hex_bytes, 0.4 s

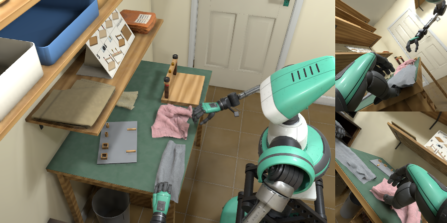R 171 1192 1222, -55 81 -17, -78 -58 -24, 30, tips 15 24 124, 21 69 125, 4 69 125, -13 69 122, -28 71 109. L 8 1253 832, 13 51 85, -9 86 -50, 41, tips 15 -14 124, 21 -69 126, 4 -70 125, -13 -71 122, -27 -77 110. Base. Camera 1286, 0 67 74, 100 0 0

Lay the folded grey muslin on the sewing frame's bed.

800800800800800800AF98008008008008008008008008008008008008008008007FC838808800800800A7980080080080085E80180084F8008008488007FF83D800800800800
